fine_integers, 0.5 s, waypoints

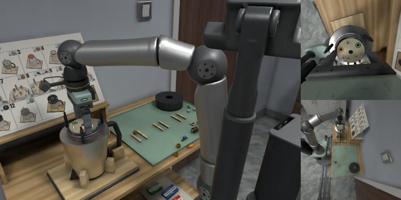R 386 255 222, 0 0 -100, 99 -13 0, 95. Base. Camera -241 482 620, 70 -56 -45, -63 -78 0
38629,25456,22166,23589,20717,14,9474,0,0,0

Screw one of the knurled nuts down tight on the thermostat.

38472,24646,24138,23591,20721,5,9474,2,-68,0
